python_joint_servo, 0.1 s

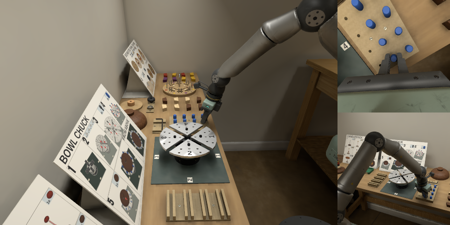R joints 18 44 -17 98 27 27 -23, 560 -299 32, 23 -12 -97, -47 -88 0, 15. Torso joints 498. Base. Camera 715 541 556, 1 -87 -50, -100 0 -2
arm.servo_j([0.309, 0.760, -0.297, 1.708, 0.466, 0.477, -0.399])
arm.gripper.move(0.015)
torso.move(0.498)
base.move(0.000, 0.000, 0.000)

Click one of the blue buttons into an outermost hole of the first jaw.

arm.servo_j([0.304, 0.746, -0.302, 1.709, 0.459, 0.490, -0.397])
arm.gripper.move(0.000)
